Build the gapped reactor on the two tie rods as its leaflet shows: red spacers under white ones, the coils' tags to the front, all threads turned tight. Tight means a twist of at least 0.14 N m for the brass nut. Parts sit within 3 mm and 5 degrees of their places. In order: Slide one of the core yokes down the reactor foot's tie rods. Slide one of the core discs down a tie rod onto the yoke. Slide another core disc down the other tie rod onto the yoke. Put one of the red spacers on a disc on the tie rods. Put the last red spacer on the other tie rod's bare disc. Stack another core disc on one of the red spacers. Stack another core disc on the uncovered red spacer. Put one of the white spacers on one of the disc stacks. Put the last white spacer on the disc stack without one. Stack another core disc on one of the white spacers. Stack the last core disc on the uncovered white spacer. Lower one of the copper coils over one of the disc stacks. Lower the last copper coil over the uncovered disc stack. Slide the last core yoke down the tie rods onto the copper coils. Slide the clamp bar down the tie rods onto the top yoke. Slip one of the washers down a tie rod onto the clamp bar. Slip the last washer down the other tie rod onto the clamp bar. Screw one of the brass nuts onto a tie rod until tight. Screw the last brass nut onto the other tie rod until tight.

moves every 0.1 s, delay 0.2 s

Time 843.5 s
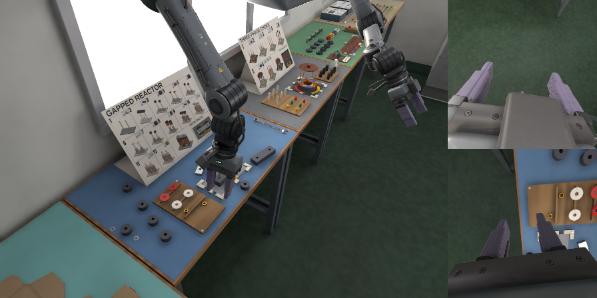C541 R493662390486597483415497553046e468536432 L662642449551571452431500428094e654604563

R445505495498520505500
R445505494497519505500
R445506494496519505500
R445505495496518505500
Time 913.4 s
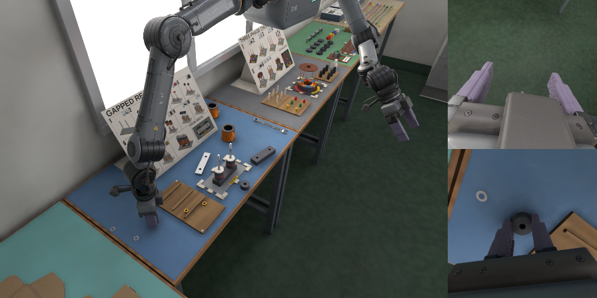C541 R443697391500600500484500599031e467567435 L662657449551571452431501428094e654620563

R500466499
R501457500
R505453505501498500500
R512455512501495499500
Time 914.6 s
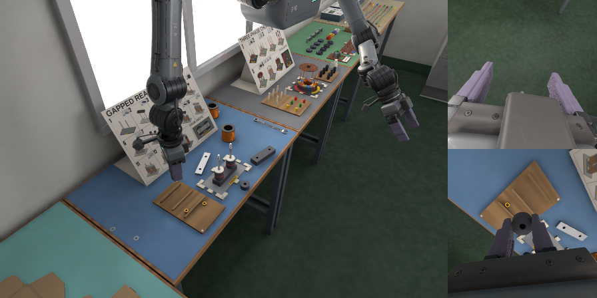C541 R466663411500600500457500590031e473521436 L662657449551571452431501428094e654620563

R540496537500486500500
R540496536500486500500e507496497
R540495537501486499500
R539495536501486499500
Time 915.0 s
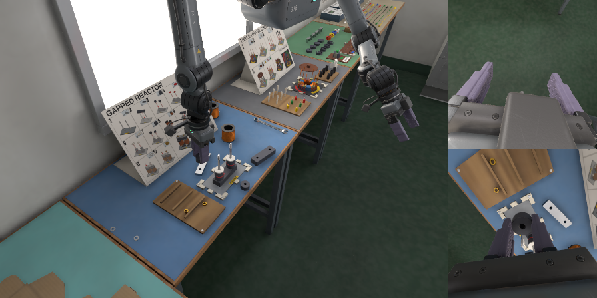C541 R484661427499600499438500578031e475516436 L662657449551571452431501428094e654620563

R535496532500487500500
R530498526500489500500
R519503517500494500500
R508507508501498500500
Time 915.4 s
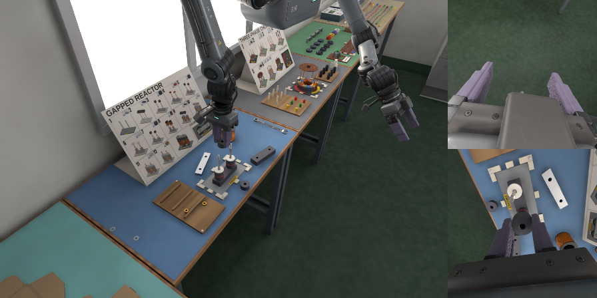C541 R501659443500600500423500563031e477517435 L662657449551571452431501428094e654620563

R503505502501499500500
R501502500
hold
hold
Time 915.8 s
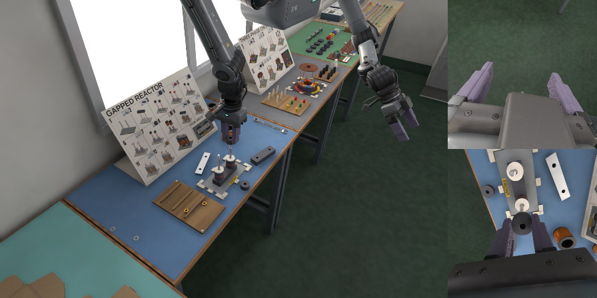C541 R507661448500600500419499558031e475523433 L662657449551571452431501428094e654620563

R500503500
R500507500
R500510500
R499511499
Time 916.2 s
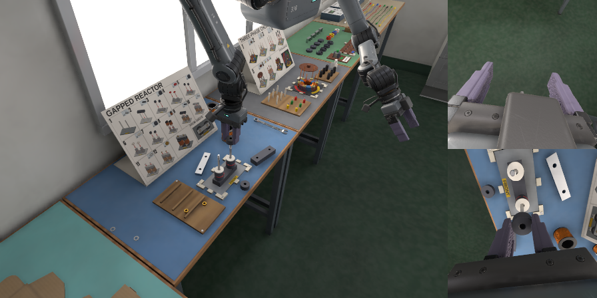C541 R507661448500600500419500558031e475524433 L662657449551571452431501428094e654620563

R500518500
R500525500
R500528501
R500526500
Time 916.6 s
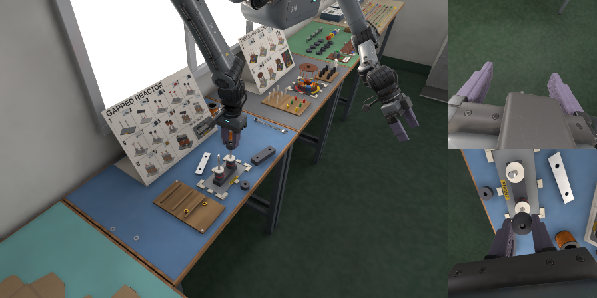C541 R507667447500600500419500558031e473531431 L662657449551571452431500428094e654620563

R500518500
R500511500499500500512
hold
R500501500
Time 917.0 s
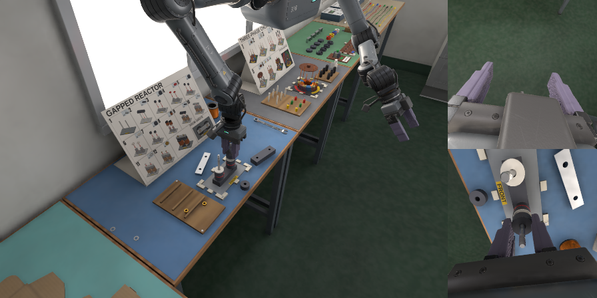C541 R507678448500600500419499558031e470543431 L662657449551571452431501428094e654620563

hold
hold
hold
hold
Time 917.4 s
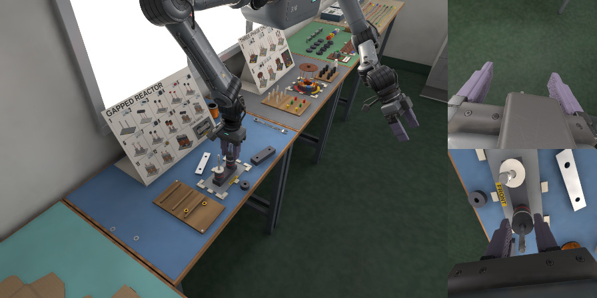C541 R507680447500600500419500558043e469545431 L662657449551571452431501428094e654620563

hold
R500492500
R501482500500499500500
R502470497500495500500
R503463494500490500500
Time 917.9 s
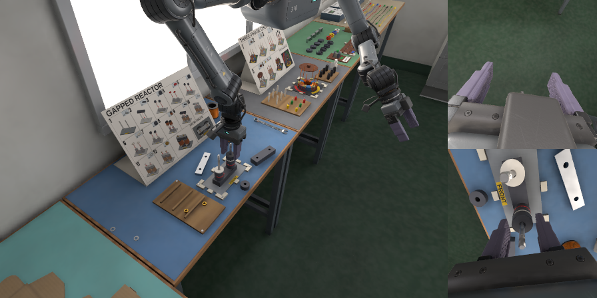C541 R507677448500600500419500558043e470543431 L662657449551571452431501428094e654620563

R506466490500482500500
R509475486501474500500
R510485484501469500500
R511493482500468500500
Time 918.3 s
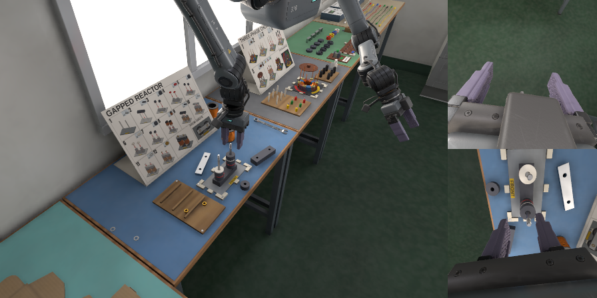C541 R508664445500600499410500544043e474527432 L662657449551571452431500428094e654620563

R511499482500468500500e505502495
R511504483500468500503
R511508482500468500500
R511513483500468500500
